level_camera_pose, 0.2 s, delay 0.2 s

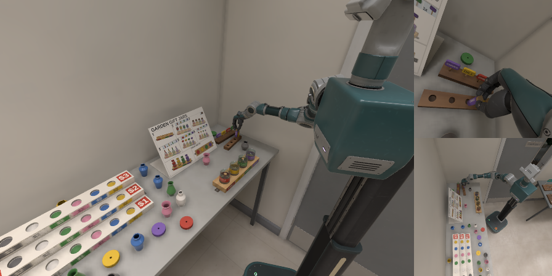R 229 664 1205, -1 100 0, -55 -1 84, 6, tips 15 36 124, 24 57 126, 6 57 125, -9 40 59, -21 40 54. Base. Camera 780, 2 53 85, 100 -3 0
R557666551499600500445499584006t500500500i500500500m500500500r500500500l500500500 B500500500

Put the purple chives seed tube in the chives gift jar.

R564657529499600500445500584000t502515495i499492497m500494497r499502497l500501498
